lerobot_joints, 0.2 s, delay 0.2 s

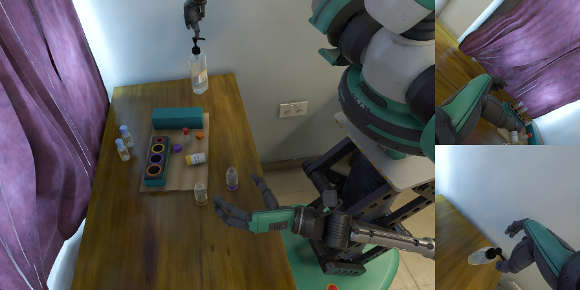R joints 72 102 -59 103 60 -93 85, 371 -631 1022, 0 0 -100, 8 -100 0, 66, tips 15 6 125, 24 88 126, 6 87 125, -10 40 66, -21 39 60. L joints -17 20 -13 131 52 -15 53, 428 45 949, 34 -94 1, -94 -34 1, 91, tips 15 6 124, 21 -100 125, 4 -100 125, -12 -101 122, -28 -100 105. Torso joints 239. Base. Camera 548 428 1508, -15 -68 -72, -96 27 -6
{"right_j1.pos": 71.8, "right_j2.pos": 102.0, "right_j3.pos": -58.8, "right_j4.pos": 102.5, "right_j5.pos": 59.6, "right_j6.pos": -92.6, "right_j7.pos": 85.3, "right_grip.pos": 69, "right_thumb_x.pos": 14.9, "right_thumb_y.pos": 6.2, "right_thumb_z.pos": 124.5, "right_index_x.pos": 24.0, "right_index_y.pos": 87.5, "right_index_z.pos": 125.7, "right_middle_x.pos": 6.3, "right_middle_y.pos": 87.1, "right_middle_z.pos": 125.2, "right_ring_x.pos": -9.7, "right_ring_y.pos": 40.1, "right_ring_z.pos": 66.1, "right_little_x.pos": -21.4, "right_little_y.pos": 39.1, "right_little_z.pos": 59.7, "left_j1.pos": -16.5, "left_j2.pos": 20.5, "left_j3.pos": -13.2, "left_j4.pos": 131.1, "left_j5.pos": 51.6, "left_j6.pos": -15.3, "left_j7.pos": 53.0, "left_grip.pos": 95, "left_thumb_x.pos": 15.3, "left_thumb_y.pos": 6.2, "left_thumb_z.pos": 124.1, "left_index_x.pos": 21.0, "left_index_y.pos": -100.0, "left_index_z.pos": 125.4, "left_middle_x.pos": 4.1, "left_middle_y.pos": -100.3, "left_middle_z.pos": 125.3, "left_ring_x.pos": -12.5, "left_ring_y.pos": -100.9, "left_ring_z.pos": 121.5, "left_little_x.pos": -28.1, "left_little_y.pos": -100.1, "left_little_z.pos": 104.6, "t1.pos": 239.4, "forward.pos": 0.0, "left.pos": 0.0, "turn_left.pos": 0.0}

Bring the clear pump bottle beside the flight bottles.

{"right_j1.pos": 70.2, "right_j2.pos": 101.2, "right_j3.pos": -60.7, "right_j4.pos": 103.9, "right_j5.pos": 58.8, "right_j6.pos": -92.4, "right_j7.pos": 91.1, "right_grip.pos": 57, "right_thumb_x.pos": 15.0, "right_thumb_y.pos": 12.2, "right_thumb_z.pos": 124.5, "right_index_x.pos": 23.9, "right_index_y.pos": 81.7, "right_index_z.pos": 125.7, "right_middle_x.pos": 6.3, "right_middle_y.pos": 79.7, "right_middle_z.pos": 125.3, "right_ring_x.pos": -9.8, "right_ring_y.pos": 40.2, "right_ring_z.pos": 65.3, "right_little_x.pos": -20.9, "right_little_y.pos": 39.1, "right_little_z.pos": 59.0, "left_j1.pos": -16.6, "left_j2.pos": 20.4, "left_j3.pos": -13.2, "left_j4.pos": 131.1, "left_j5.pos": 51.6, "left_j6.pos": -15.3, "left_j7.pos": 53.0, "left_grip.pos": 96, "left_thumb_x.pos": 15.2, "left_thumb_y.pos": 6.0, "left_thumb_z.pos": 124.7, "left_index_x.pos": 21.1, "left_index_y.pos": -100.6, "left_index_z.pos": 125.2, "left_middle_x.pos": 4.0, "left_middle_y.pos": -100.1, "left_middle_z.pos": 125.3, "left_ring_x.pos": -12.5, "left_ring_y.pos": -100.7, "left_ring_z.pos": 121.6, "left_little_x.pos": -28.1, "left_little_y.pos": -100.1, "left_little_z.pos": 105.0, "t1.pos": 239.4, "forward.pos": 0.0, "left.pos": 0.1, "turn_left.pos": 0.0}
